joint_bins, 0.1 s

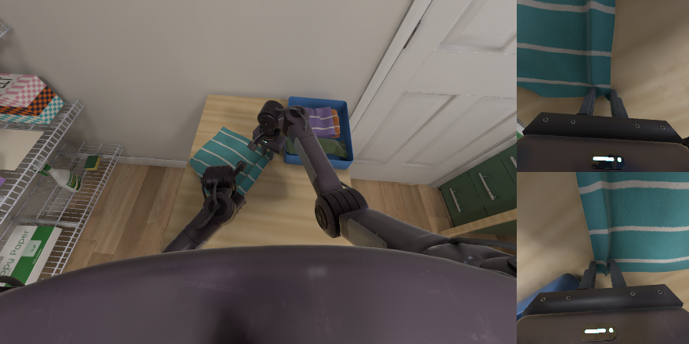R joints 34 -7 -10 56 -53 -90 -78, 562 -58 774, 0 0 -100, 61 80 0, 24. L joints -2 12 -42 109 46 -100 -42, 362 80 774, 3 -1 -100, -64 -77 -1, 26. Torso joints 740. Base. Camera 118 -3 1434, 49 -2 -87, -4 -100 0

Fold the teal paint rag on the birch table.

128 128 128 128 128 128 128 49 128 128 128 128 128 128 128 53 128 128 128 128
